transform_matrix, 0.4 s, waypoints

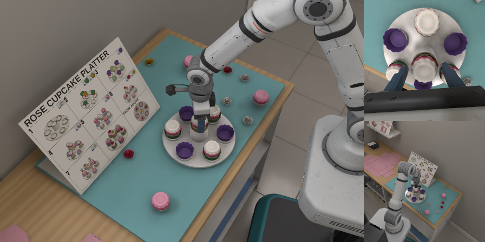R 522 20 118, -1 -1 -100, 41 -91 0, 71. Camera 325 736 1096, 20 -56 -80, -95 -32 -1
matrix: 0.914 0.407 -0.008 0.522 0.406 -0.914 -0.007 0.020 -0.010 0.003 -1.000 0.118; gripper: 0.071

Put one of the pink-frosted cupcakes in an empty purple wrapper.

matrix: 0.914 0.407 -0.007 0.526 0.407 -0.914 -0.007 0.045 -0.009 0.004 -1.000 0.151
